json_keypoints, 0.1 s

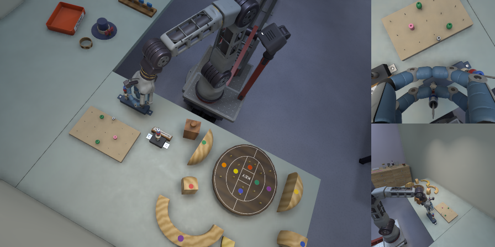R 730 -217 902, 35 -17 -92, -45 -89 0, 0, tips 18 -7 130, 18 5 130, -18 10 131, -18 -10 131. Base. Camera 1119 86 1781, -41 -8 -91, -45 89 12
{"arm": {"points": [688.3, -196.2, 1012.7, 734.6, -208.1, 902.2, 725.7, -226.0, 902.2], "thumb": [18.4, -7.3, 130.2], "index": [18.4, 5.5, 130.2], "middle": [-18.4, 9.8, 130.7], "ring": [-18.4, -10.2, 130.6]}, "base": [0.0, 0.0, 0.000]}

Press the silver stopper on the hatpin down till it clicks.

{"arm": {"points": [687.2, -195.4, 1010.1, 733.6, -207.4, 899.6, 724.7, -225.3, 899.6], "thumb": [18.4, -5.6, 129.3], "index": [18.4, 2.4, 128.5], "middle": [-18.4, 5.0, 128.8], "ring": [-18.4, -5.4, 128.6]}, "base": [-0.1, 0.0, 0.000]}
